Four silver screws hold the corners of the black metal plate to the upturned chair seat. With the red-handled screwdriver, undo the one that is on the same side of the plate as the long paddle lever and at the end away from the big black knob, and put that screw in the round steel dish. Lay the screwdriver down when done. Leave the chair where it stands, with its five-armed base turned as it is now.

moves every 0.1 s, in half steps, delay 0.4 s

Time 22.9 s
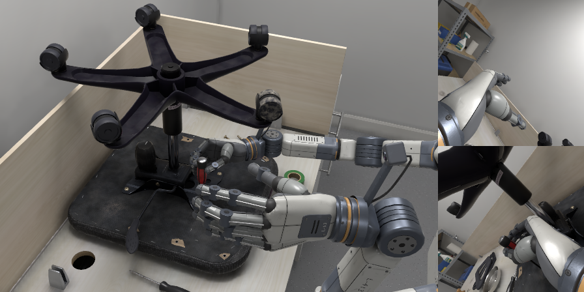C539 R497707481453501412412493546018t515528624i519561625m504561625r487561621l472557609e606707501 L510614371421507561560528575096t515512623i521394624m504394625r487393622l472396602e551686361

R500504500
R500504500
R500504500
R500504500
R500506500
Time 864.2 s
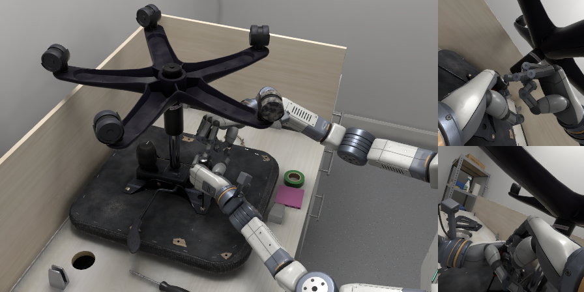C539 R500698482456570443432433470000t521544580i517551625m506544574r490540566l478539560e595702501 L500706497505495600600509495025t515500624i521459565m504460566r490461606l474448606e557708392

L482500500500456500500
L472502497500436500500e527488566
L475502494498436500500e536486581
L479502493498448500500e545488579
R499504498 L483502494500458500500
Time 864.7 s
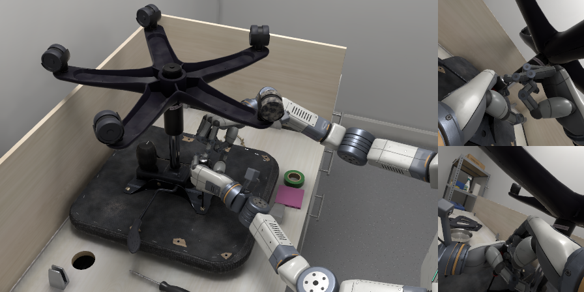C539 R500698482456570443432433470000t521544580i517550625m506544574r490540566l478539560e595702501 L496706497479494598597509521025t515500624i521459565m504460565r490461606l474448606e558708396

L491502496500472500500
hold
Ri499503500
L500502500
hold
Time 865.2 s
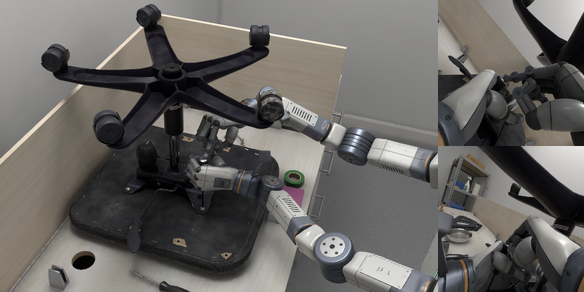C539 R500698482456570443432433470000t521544580i517549625m506544574r490540566l478539560e595702501 L490706495440495580579509560025t515500624i521459565m504460565r490461606l474448606e568705413

Ri499504500
Li500502503m500501504l500499502
Lm500500506l500500501
Lt500503500i500501504m501499507l500500501
Ri499504500 Lt500503500i500501504m501499507l500500501
Lt500500499i500502503m501501505l501499501
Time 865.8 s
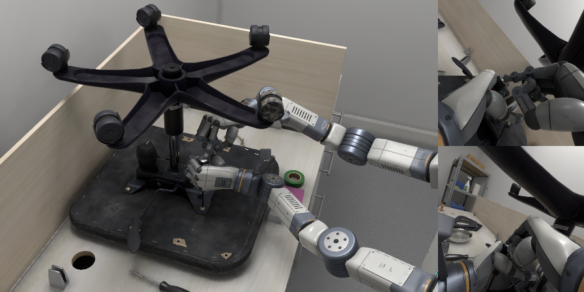C539 R500698482456570443432433470000t521544580i517549625m506544574r490540566l478539560e595702501 L489706494438495579578509562025t515500624i521459565m504460565r490461606l474448606e570704416

Ri499504501 Lt500498500i500503502m500503502l501499500
R500502498 Li500504500m499503498
Ri499505501 Lt500501500i499504500m499502497l500497499
R499504498 Li499504500l501499499
Lt500499500i499502502l501501499
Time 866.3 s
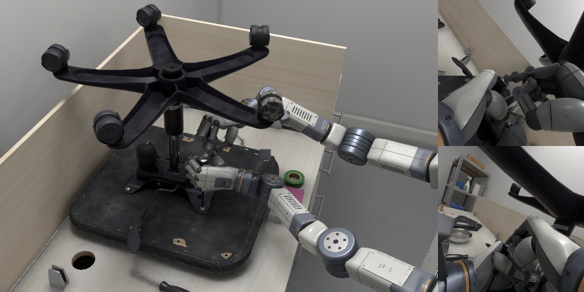C539 R500698482456570443432433470000t521544580i517550625m506544574r490540566l478539560e595702501 L489706494439495579578509562026t515502624i521462571m505460575r490461606l474447608e570704416

Li499501504m500500499
Li499499505
Li500497505
L501500502500502500500t500501500i501495502
L505500503500516500500t500501500i502496500
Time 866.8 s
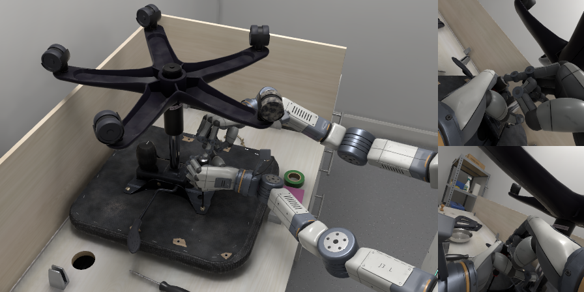C539 R500698482456570443432433470000t521544580i517550625m506544574r490540566l478539560e595702501 L489706494439495579578509562020t515501624i520467573m504463573r490461606l474446607e570704416

L511498505500532500500i502499497
R499502498 L515498506500548502500i501502496l500501501
L525498508501566502500t500499500i499503497
L528500505500564500500t500499500i498504496
L520502501498546500500t500501500i497504497l501500499
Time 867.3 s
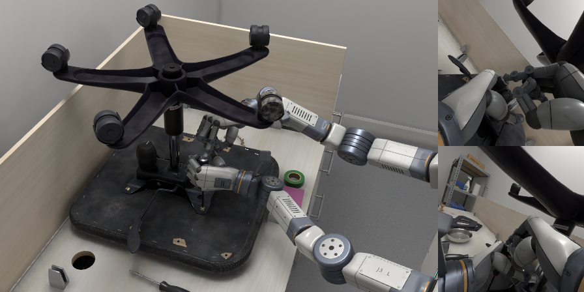C539 R500698482456570443432433470000t521544580i517551625m506544574r490540566l478539560e595702501 L491706495449495586585509552022t515500624i521463577m504463572r490461606l474447607e565706408

L514500501500532500500
L510500500500526500500t500500499i499501500e493498486
L506500499500520500500t500499500i501499502e494494492
L504500501i503496504m500501500
Li503496503
